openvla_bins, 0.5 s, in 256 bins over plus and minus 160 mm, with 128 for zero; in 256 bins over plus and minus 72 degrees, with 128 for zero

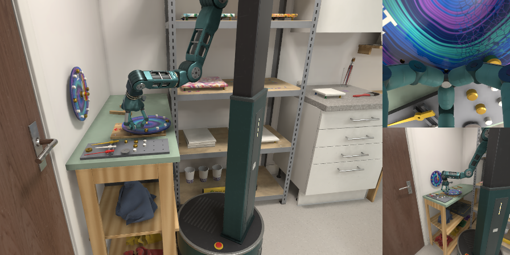R -257 5 1117, 1 93 37, 63 28 -72, 8, tips 0 -12 135, 10 6 136, -11 6 136. Base. Camera 1330, 0 -93 -38

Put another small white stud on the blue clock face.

128 132 129 128 128 128 0 128 128 128 128 128 128 128 128 128 128 128 128
